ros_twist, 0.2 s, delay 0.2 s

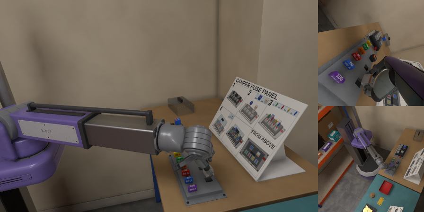R 694 -287 58, 41 -3 -91, 8 100 0, 23, tips 14 27 122, 24 65 123, 6 67 122, -8 28 68, -16 30 59. Base. Camera 440 -820 530, 18 92 -36, 97 -23 -9

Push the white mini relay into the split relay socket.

twist: {linear: {x: 0.011, y: 0.226, z: 0.044}, angular: {x: 0.01, y: 0.00, z: -0.02}}
gripper: {position: 0.009}
thumb: {thumb_x: 0.000, thumb_y: 0.000, thumb_z: 0.000}
index: {index_x: 0.000, index_y: 0.000, index_z: 0.000}
middle: {middle_x: 0.000, middle_y: 0.000, middle_z: 0.000}
ring: {ring_x: 0.000, ring_y: 0.000, ring_z: 0.000}
little: {little_x: -0.003, little_y: 0.005, little_z: -0.008}
cmd_vel: {linear: {x: 0.000, y: 0.000}, angular: {z: 0.00}}
